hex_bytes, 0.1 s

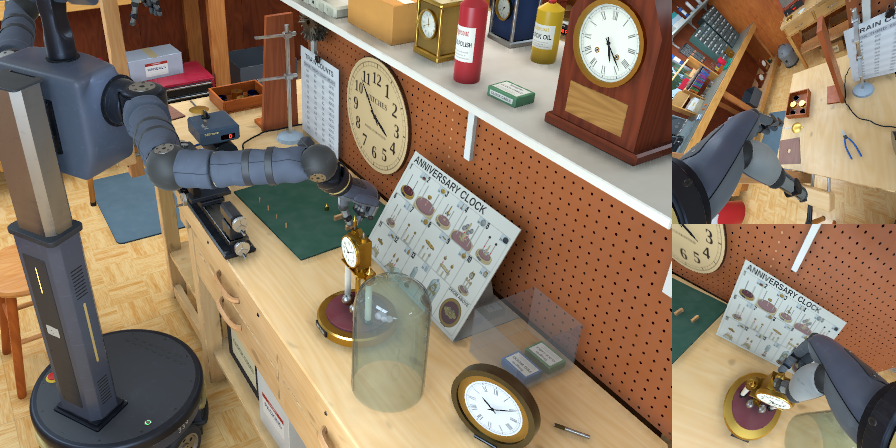R 45 836 1322, -6 98 17, 90 -2 45, 1, tips 15 35 124, 16 58 125, 7 45 63, -10 43 56, -22 42 51. L -582 655 2196, 0 100 0, -48 0 -88, 96, tips 15 12 123, 21 -106 124, 4 -106 125, -13 -107 122, -28 -104 102. Base. Camera 1111, 0 54 84, 100 0 0

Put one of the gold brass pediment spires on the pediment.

808802814800800800FE8800800800800800800800800800800800800800800800800800800800800800000800800800800800800800800800800800800800800800800800800
